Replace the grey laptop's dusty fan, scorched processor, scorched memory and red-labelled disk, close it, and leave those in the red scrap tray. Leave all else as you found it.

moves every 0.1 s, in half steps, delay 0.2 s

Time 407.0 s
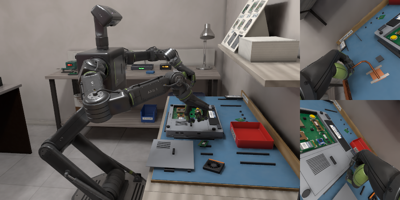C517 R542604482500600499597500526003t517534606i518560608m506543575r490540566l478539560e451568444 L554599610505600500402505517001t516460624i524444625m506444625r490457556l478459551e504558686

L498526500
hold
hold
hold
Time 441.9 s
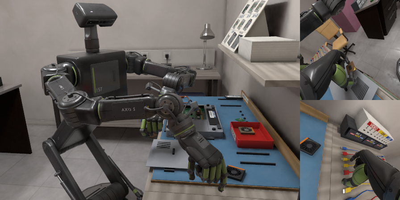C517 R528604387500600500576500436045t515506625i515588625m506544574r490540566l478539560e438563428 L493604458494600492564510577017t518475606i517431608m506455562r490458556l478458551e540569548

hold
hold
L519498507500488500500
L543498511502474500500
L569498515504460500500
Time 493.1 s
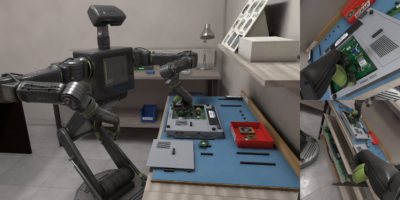C517 R455604454501600501587499549019t515524624i515571626m506544574r490541566l478539559e366555466 L532612536481598508403480516019t517477607i517432608m506455563r490458556l478458551e554557603

L500498504
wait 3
L498508502
L496518502
L496518502500500498500
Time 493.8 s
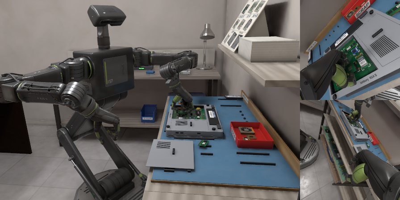C517 R455604454501600501587499549019t515524624i515571626m506544574r490541566l478539559e366555466 L532612536481598508403480516019t517477607i517432608m506455563r490458556l478458551e554557604

L498512502
hold
hold
L500500500t499488495i502513495r500499500
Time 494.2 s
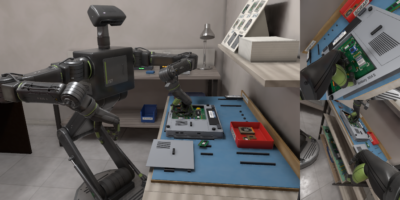C517 R455604454501600501587499549019t515524624i515571626m506544574r490541566l478539559e366555466 L532616536482598508403481516019t517477607i517432608m506455563r490458556l478458551e554559603

L500502496t499490496i502511496
L502502498t499492497i502509497
L504502500t499494497i501508497
L506500502t500495497i501507497
L506500502i501506498
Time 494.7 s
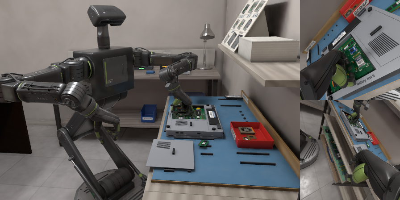C517 R455604454501600501587499549019t515524624i515571626m506544574r490541566l478539559e366555466 L532616535482598508403481516019t516477607i517432608m506455563r490457556l478458551e554559602

Lt500495497
Lt500496497i501505499
Lm500501501r500500501l501500501
Li501504499l501501501
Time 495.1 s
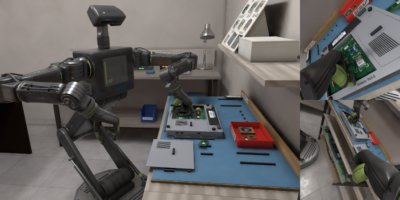C517 R455604454501600501587499549019t515524624i515571626m506544574r490541566l478539559e366555466 L532616535482598508403481516019t516478608i517433608m506455563r490457556l478458551e554559603

L500500502m500501502r500501501
Li500504499r500501501l500501501
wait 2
L500498502
hold
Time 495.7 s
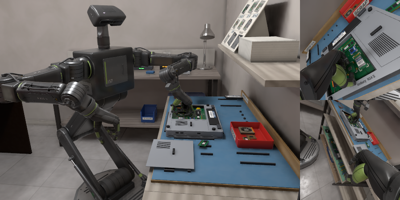C517 R455604454501600501587499549019t515524624i515571626m506544574r490541566l478539559e366555466 L532616535482598508403481516018t516477607i517432608m506456565r490458558l478459552e554559603

hold
hold
L500498502
hold
hold
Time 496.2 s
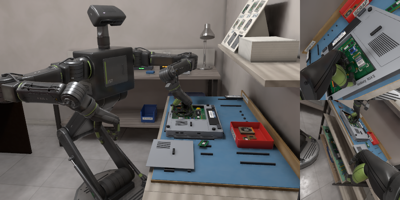C517 R455604454501600501587499549019t515524624i515571626m506544574r490541566l478539559e366555466 L532616535482598508403481516018t516477607i517432608m506456565r490458558l478459553e554559603

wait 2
Lt500498499i500503499
Lt500499500i500501500
Lt500502500i500498500
Lt500505500i500496500
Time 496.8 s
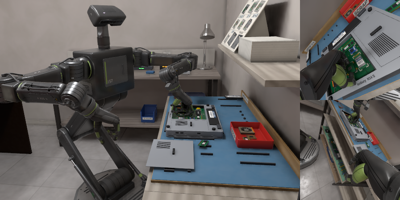C517 R455604454501600501587499549019t515524624i515571626m506544574r490541566l478539559e366555466 L532616535482598508403481516018t516477607i517432608m506456565r490458558l478459553e554559602

Lt499507500i499492500m500500502r500501502l500500501
Lt500503499i499494499m500501505l501502503
Li499497499m500500506r500503504
Lt501498499m500500506l501502503
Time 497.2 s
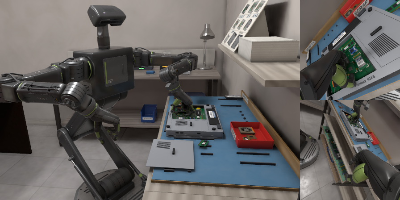C517 R455604454501600501587499549019t515524624i515571626m506544574r490541566l478539559e366555466 L532616535482598508403481516025t516481607i517428608m506456565r490458558l478459553e554559602

Lm500500504r500501503l500500502
Lm500500503r500500502l500500502
Lr500500502
Lr500500502l501500502
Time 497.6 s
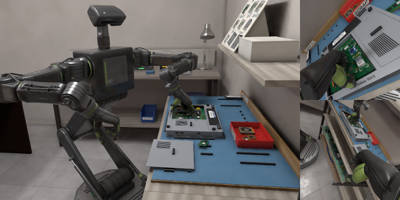C517 R455604454501600501587499549019t515524624i515571626m506544574r490541566l478539559e366555466 L532616535482598508403481516026t516481606i516425608m506456573r490461562l479462556e554559602

hold
L500494502r500499501
L504484502498500498500r500499501l500500501
L504478504495500492500r500499501
L496482504493500484500
